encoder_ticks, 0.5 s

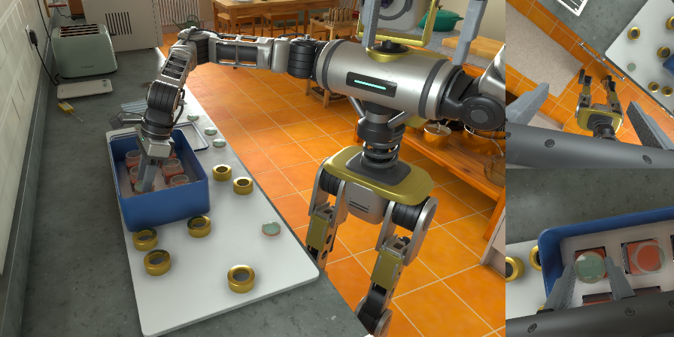R joints 98 61 -102 102 -106 75 -115, 510 -335 110, 33 -13 -94, -38 -92 0, 41. L joints 163 21 -132 73 -28 108 -144, 369 163 480, 0 0 -100, 0 -100 0, 110. Torso joints 472. Base. Camera 878 343 615, -62 -56 -54, -67 74 -1
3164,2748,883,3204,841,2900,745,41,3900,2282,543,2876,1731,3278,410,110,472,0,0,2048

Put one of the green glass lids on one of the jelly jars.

3162,2748,884,3202,844,2897,743,63,3901,2282,543,2876,1731,3278,411,110,472,0,0,2048
